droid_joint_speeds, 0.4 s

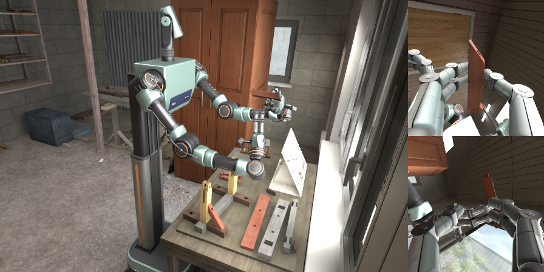R joints 38 2 52 136 -102 -85, 566 -94 542, -18 70 69, 8 -69 72, 39, tips 0 -28 146, 12 27 147, -12 27 147. L joints 48 -11 55 114 -88 104, 596 -56 629, -19 -84 52, 9 51 86, 17, tips 0 17 145, 12 -17 146, -12 -17 146. Torso joints 879. Base. Camera 781 -1169 915, -37 84 -40, 91 41 3

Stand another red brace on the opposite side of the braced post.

[-0.12, -0.15, 0.26, 0.26, 0.16, -0.49, 0.70, 0.000, 0.000, 0.000, 0.000, 0.000, 0.000, 0.000, 0.000, 0.000, 0.00, 0.00, 0.00, 0.00, 0.00, 0.00, 0.98, 0.000, 0.000, 0.000, 0.000, 0.000, 0.000, 0.000, 0.000, 0.000, 0.000, 0.000, 0.000, 0.000]
